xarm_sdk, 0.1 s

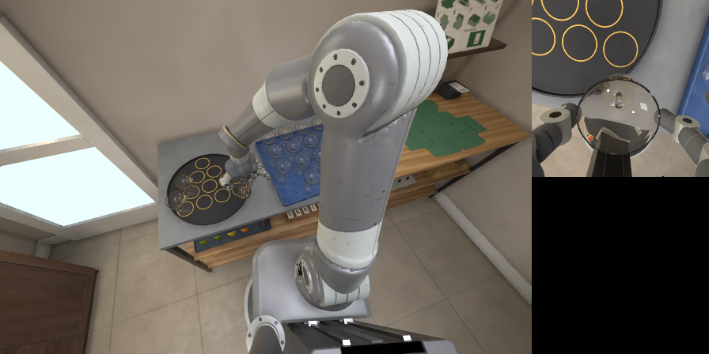R 434 224 190, 8 4 -100, 43 -90 0, 84, tips 0 -57 176, 30 100 174, 0 50 178, -30 100 174. Camera 10 153 859, 55 -3 -84, -5 -100 0
arm.set_servo_cartesian([433.7, 223.8, 190.4, -180.0, -5.0, 25.7])
arm.set_gripper_position(468)
arm.move_thumb(0.0, -57.1, 176.2)
arm.move_index(30.3, 99.9, 174.2)
arm.move_middle(0.0, 50.0, 178.0)
arm.move_ring(-30.3, 100.2, 173.5)

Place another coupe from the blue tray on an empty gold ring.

arm.set_servo_cartesian([434.3, 253.0, 189.3, -180.0, -5.0, 34.7])
arm.set_gripper_position(386)
arm.move_thumb(0.0, -51.8, 176.2)
arm.move_index(30.3, 99.8, 174.2)
arm.move_middle(0.0, 42.2, 177.2)
arm.move_ring(-30.3, 100.3, 173.4)
